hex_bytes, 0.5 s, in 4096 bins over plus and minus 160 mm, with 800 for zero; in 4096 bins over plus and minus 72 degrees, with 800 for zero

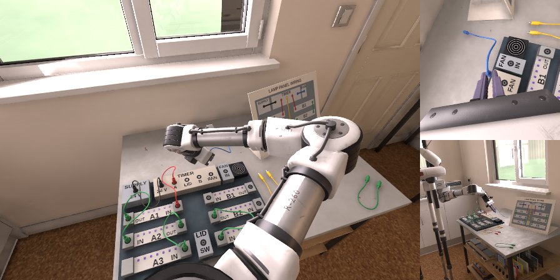R -6 545 478, 39 82 42, 72 0 -69, 10. Base. Camera 655, 0 69 72, 100 0 0

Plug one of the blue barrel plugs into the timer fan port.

6B793C7ED800800800FF5800800800
